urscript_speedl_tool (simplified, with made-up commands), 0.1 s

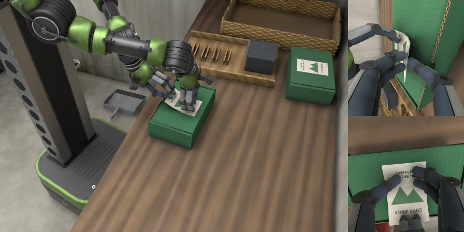R 56 775 757, 10 99 -11, -40 -6 -91, 18, tips 0 -16 144, 12 19 147, -12 20 146. L -19 765 790, 78 52 -34, -47 86 20, 0, tips 0 8 145, 12 -7 146, -12 -7 146. Base. Camera 1687, 0 74 67, 100 0 0

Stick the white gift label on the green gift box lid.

right: speedl(in_tool([-0.005, -0.005, -0.002, 0.00, 0.00, 0.00]), a=5)
right: rq_move(206)
right: set_thumb([0.000, 0.000, 0.000])
right: set_index([0.000, 0.000, 0.000])
right: set_middle([0.000, 0.000, 0.000])
left: speedl(in_tool([0.000, 0.000, 0.000, 0.00, 0.00, 0.00]), a=5)
left: rq_move(243)
left: set_thumb([0.000, 0.018, 0.001])
left: set_index([0.000, -0.014, -0.001])
left: set_middle([0.000, -0.025, 0.000])
set_base([0.000, 0.000, 0.00])
